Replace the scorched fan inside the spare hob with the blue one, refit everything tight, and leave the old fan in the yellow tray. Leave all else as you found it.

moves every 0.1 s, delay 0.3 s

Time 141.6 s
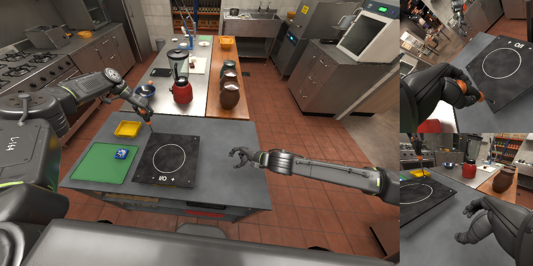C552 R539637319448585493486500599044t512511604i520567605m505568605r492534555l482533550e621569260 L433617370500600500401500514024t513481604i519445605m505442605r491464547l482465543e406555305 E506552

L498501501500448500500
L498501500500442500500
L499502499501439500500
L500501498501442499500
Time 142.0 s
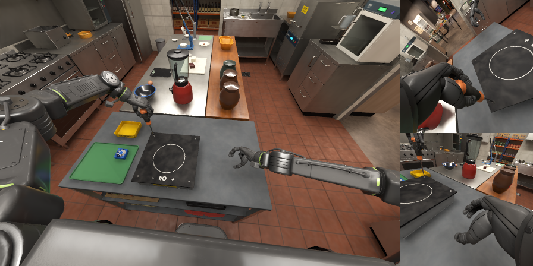C552 R539637319448585493486500599044t512511604i520567605m505568605r492534555l482533550e621569260 L433617371499600499401499486024t513481604i519445605m505443605r491464547l482465543e399553300 E506551

L501501498501446499500e496470491
L502501498501449499500e500481497
L502502498501449499500e499496498
L501501499502446499500e500511502
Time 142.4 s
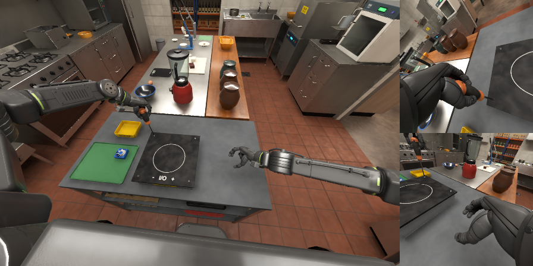C552 R539637319448585493486500599044t512511604i520567605m505568605r492534555l482533550e621569261 L432617372498600498430497429024t513481604i519445605m505443605r491464547l482465543e391545293 E506551

L499501500502442500500e503519506
L498501501502439501500t500480494
L498501502502437501500
L499501501502437501500e530504530
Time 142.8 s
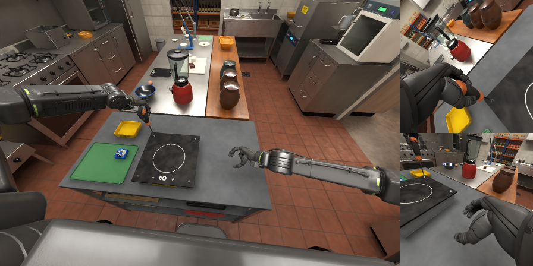C552 R539637319448585493486500599044t512511604i520567605m505568605r492534555l482533550e621569261 L433617371500600497478497402024t513481604i519445605m505443605r491464547l482465543e390542291 E506551

L500501500501437501500e538498534
L500501498500437501500e547487536
L500502498500437501500e556481537
L500501498499438502500e565474535
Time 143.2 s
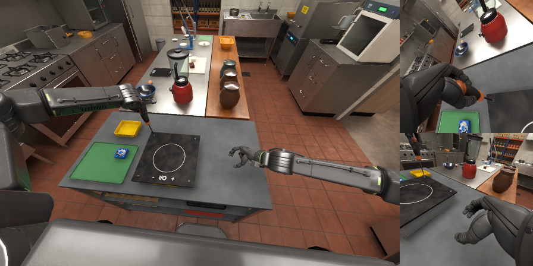C552 R539637319448585493486500599044t512511604i520567605m505568605r492534555l482533550e621569260 L433616371501600499544498410024t513481604i519445605m505443605r491464547l482465543e395545297 E506552

L499501499499443502500e565477530
L499501499500450502500e561482524
L499500500500466501500
L499500500500481501500
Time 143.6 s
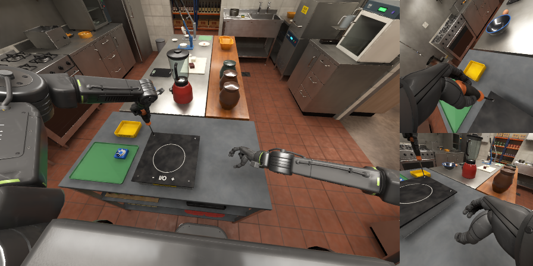C552 R539637319448585493486500599044t512511604i520567605m505568605r492534555l482533550e621569261 L433617371502600500591498458024t513481604i519445605m505443605r491464547l482465543e410540308 E506552

hold
L498501498500497500500
hold
hold
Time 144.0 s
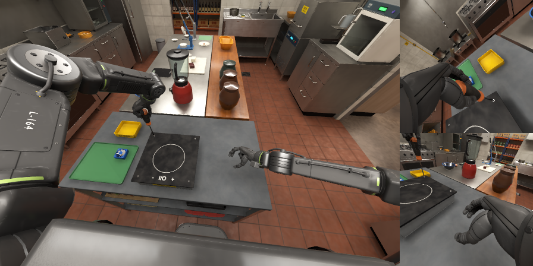C552 R539637319448585493486500599044t512511604i520567605m505568605r492534555l482533550e620569260 L432617371501600500600499501024t513481604i519445605m505443605r491464547l482465543e424536312 E506551

L500497499500501500500
L500493499500505500500e501493499
L499493499500514500500
L499494498499526500500
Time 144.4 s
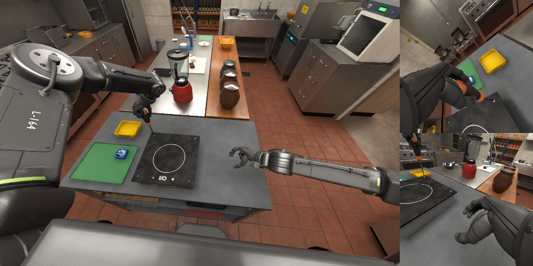C552 R539637319448585493486500599044t512511604i520567605m505568605r492534555l482533550e621569260 L433617371501600501600499503024t513481604i519445605m505443605r491464547l482465543e425536313 E506552

L499497497499543500500
L499498497499558500500e452500478
L500499498500568499500e435518470
L500499498501572499500e427533462
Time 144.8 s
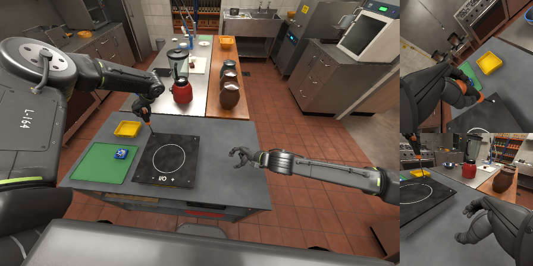C552 R539637318448585493486500599044t512511604i520567605m505568605r492534555l482533550e621569260 L433616371501600500600499490024t513481604i519445605m505443605r491464547l482465543e423532311 E506551

L499498499501573499500e430541456
L498497499502573499500
L497497499502572500500
L498497499502570500500
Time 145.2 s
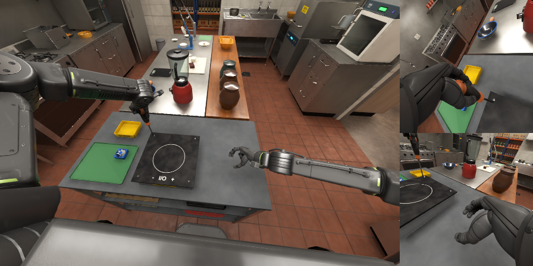C552 R539637319448585493486500599044t512511604i520567605m505568605r492534555l482533550e621569260 L433616371501600498571498430024t513481604i519445605m505443605r491464547l482465543e406535303 E506551

L498497500502566499500t499480494
L499497501502562498500e491515491
L498497502503560498500e495528498
L498498502502562498500
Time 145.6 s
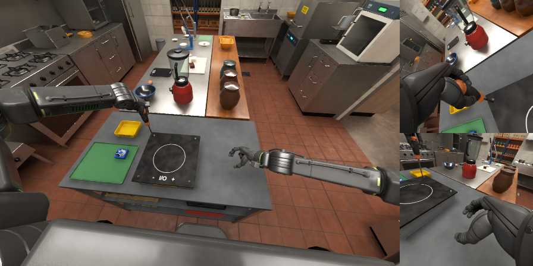C552 R539637319448585493486500599044t512511604i520567605m505568605r492534555l482533550e622569260 L433616370499600496499496400024t513481604i519445605m505443605r491464547l482465543e391543292 E506551

L499498500502566498500
L501497499501571497500
L502497499501571496500e542518540
L503498498501562496500
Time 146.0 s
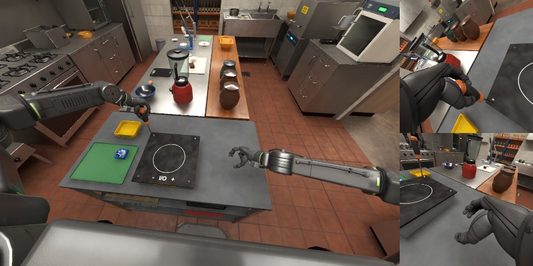C552 R539637319448585493486500599044t512511604i520567605m505568605r492534555l482533550e621569260 L432616371497600497436496423024t511481604i519445605m505442605r491464547l482465543e389550290 E506551

L503498498501549497500t502480494e544506536
L502498498501531499500
hold
hold
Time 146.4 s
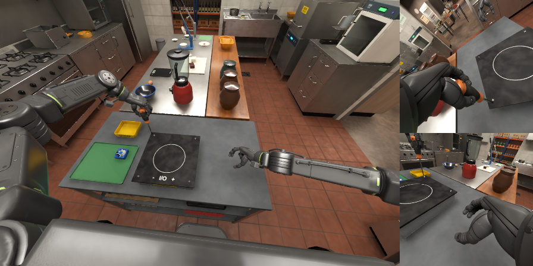C552 R539637319448585493486500599044t512511604i520567605m505568605r492534555l482533550e621569260 L432616371498600499401498487024t511481604i519445605m505442605r491464547l482465543e399557300 E506552

L500498498
hold
hold
L501499497
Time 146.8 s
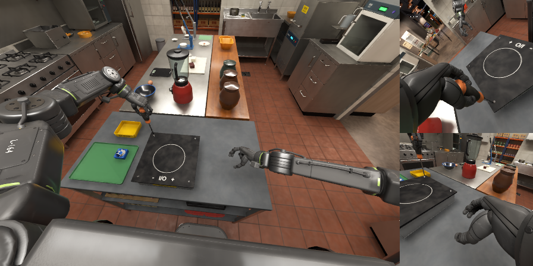C552 R539637318448585493486500599044t512511604i520567605m505568605r492534555l482533550e621569260 L432615371500600500401500514024t512481604i519445605m505442605r491464547l482465543e405557305 E506551

L501499496
L502499494
L502500494
L502501495
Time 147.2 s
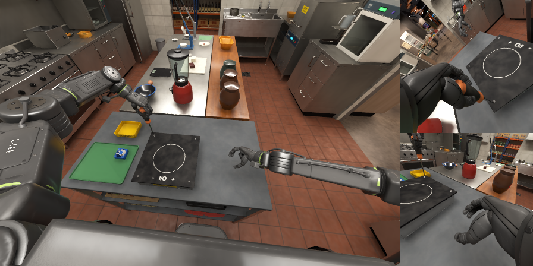C552 R539637319448585493486500599044t512511604i520567605m505568605r492534555l482533550e621569260 L432615371499600500401499514024t512481604i519445605m505442605r491464547l482465543e406557305 E506552

L501502496
hold
L500501498
Lt502480495m500512495
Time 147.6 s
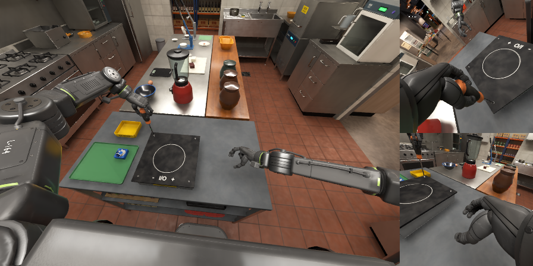C552 R539637319448585493486500599044t512511604i520567605m505568605r492534555l482533550e621569260 L433616370499600500401499514024t512481604i519445605m505442605r491464547l482465543e404557304 E506552

hold
hold
L501500498
L501501498
